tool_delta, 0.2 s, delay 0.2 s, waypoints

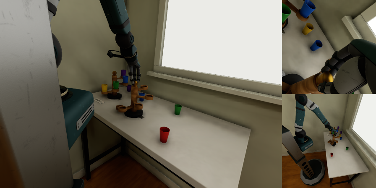R -28 176 708, 7 100 -3, 38 0 92, 19, tips 11 27 124, 22 59 124, 4 63 125. Base. Camera 367, 2 33 94, 100 -6 0

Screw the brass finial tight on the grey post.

R497500500500507511486t511537484i498481491m501486494 B500500500
